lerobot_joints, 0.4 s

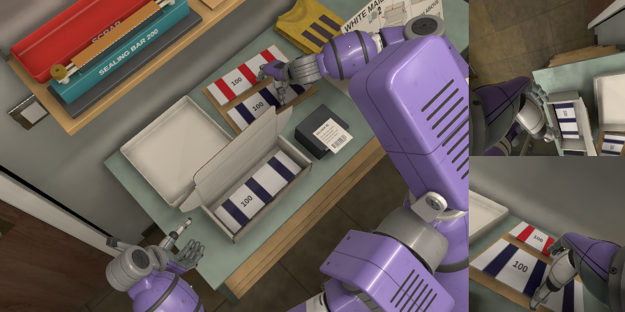R joints 98 43 -93 94 42 -60 81, 600 -162 79, 2 12 -99, 98 -22 0, 96, tips 15 -11 123, 21 106 124, 4 105 126, -12 106 122. L joints 52 59 -4 90 94 -115 128, 435 339 210, 16 -89 -42, 35 -35 87, 61, tips 15 -9 125, 21 -85 125, 4 -85 125, -12 -86 122. Torso joints 457. Base. Camera 147 382 1199, 32 -25 -92, -74 -67 -8
{"right_j1.pos": 98.2, "right_j2.pos": 42.6, "right_j3.pos": -93.1, "right_j4.pos": 93.7, "right_j5.pos": 42.5, "right_j6.pos": -60.0, "right_j7.pos": 80.8, "right_grip.pos": 100, "right_thumb_x.pos": 15.2, "right_thumb_y.pos": -11.5, "right_thumb_z.pos": 123.3, "right_index_x.pos": 21.0, "right_index_y.pos": 105.8, "right_index_z.pos": 124.2, "right_middle_x.pos": 3.7, "right_middle_y.pos": 105.4, "right_middle_z.pos": 125.9, "right_ring_x.pos": -12.4, "right_ring_y.pos": 106.4, "right_ring_z.pos": 121.7, "left_j1.pos": 51.7, "left_j2.pos": 59.0, "left_j3.pos": -3.8, "left_j4.pos": 90.5, "left_j5.pos": 94.5, "left_j6.pos": -115.3, "left_j7.pos": 128.3, "left_grip.pos": 63, "left_thumb_x.pos": 15.1, "left_thumb_y.pos": -8.7, "left_thumb_z.pos": 124.5, "left_index_x.pos": 21.0, "left_index_y.pos": -84.5, "left_index_z.pos": 125.4, "left_middle_x.pos": 4.0, "left_middle_y.pos": -84.5, "left_middle_z.pos": 125.3, "left_ring_x.pos": -12.5, "left_ring_y.pos": -85.7, "left_ring_z.pos": 121.6, "t1.pos": 457.0, "forward.pos": 0.0, "left.pos": 0.0, "turn_left.pos": 0.0}

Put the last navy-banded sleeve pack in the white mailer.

{"right_j1.pos": 94.4, "right_j2.pos": 41.3, "right_j3.pos": -93.3, "right_j4.pos": 90.9, "right_j5.pos": 38.8, "right_j6.pos": -57.5, "right_j7.pos": 82.5, "right_grip.pos": 100, "right_thumb_x.pos": 15.3, "right_thumb_y.pos": -12.1, "right_thumb_z.pos": 123.6, "right_index_x.pos": 21.0, "right_index_y.pos": 106.2, "right_index_z.pos": 124.3, "right_middle_x.pos": 3.7, "right_middle_y.pos": 106.1, "right_middle_z.pos": 125.8, "right_ring_x.pos": -12.4, "right_ring_y.pos": 107.0, "right_ring_z.pos": 121.6, "left_j1.pos": 51.7, "left_j2.pos": 59.0, "left_j3.pos": -3.8, "left_j4.pos": 90.4, "left_j5.pos": 94.5, "left_j6.pos": -115.3, "left_j7.pos": 128.3, "left_grip.pos": 64, "left_thumb_x.pos": 15.3, "left_thumb_y.pos": -8.3, "left_thumb_z.pos": 124.5, "left_index_x.pos": 21.0, "left_index_y.pos": -84.4, "left_index_z.pos": 125.5, "left_middle_x.pos": 4.0, "left_middle_y.pos": -84.5, "left_middle_z.pos": 125.3, "left_ring_x.pos": -12.5, "left_ring_y.pos": -85.5, "left_ring_z.pos": 121.6, "t1.pos": 457.0, "forward.pos": -0.3, "left.pos": -0.1, "turn_left.pos": 0.0}
